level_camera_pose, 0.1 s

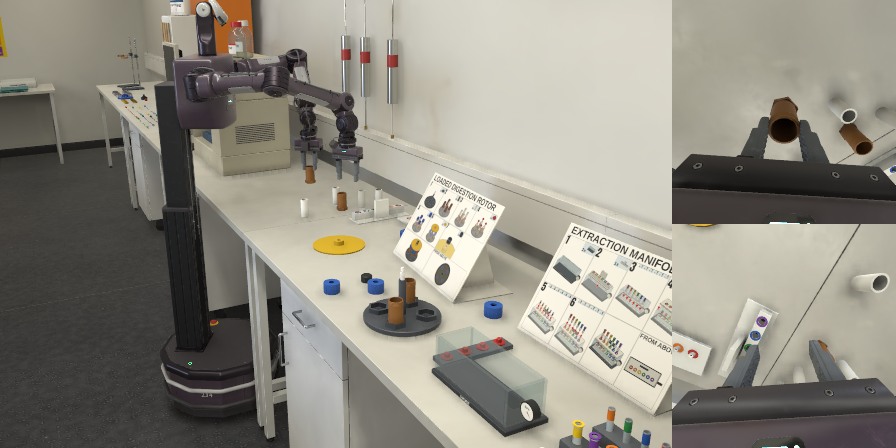R 30 645 2466, 0 100 0, -85 0 53, 62. L -126 660 2709, 1 100 0, 93 -1 -36, 36. Base. Camera 810, -1 32 95, 100 2 0
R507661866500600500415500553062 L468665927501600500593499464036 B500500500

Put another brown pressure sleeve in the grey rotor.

R505666878500600499415501553062 L467659938500600500593500464026
